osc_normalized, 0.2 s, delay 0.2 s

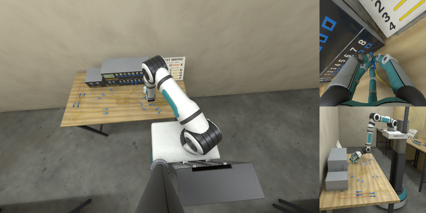R 654 260 52, 85 14 -50, -52 9 -85, 29, tips 0 -12 147, 9 2 146, 16 22 141, -17 23 141, -8 1 146. Base. Camera 3 184 950, 41 -3 -91, -8 -100 0

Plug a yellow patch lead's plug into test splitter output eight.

[0.067, 0.006, -0.005, -0.004, -0.036, 0.000, 0.82, 0.000, 0.000, 0.000, 0.000, 0.000, 0.000, 0.000, 0.000, 0.000, 0.000, 0.000, 0.000, 0.000, 0.000, 0.000, 0.000, 0.000, 0.000]
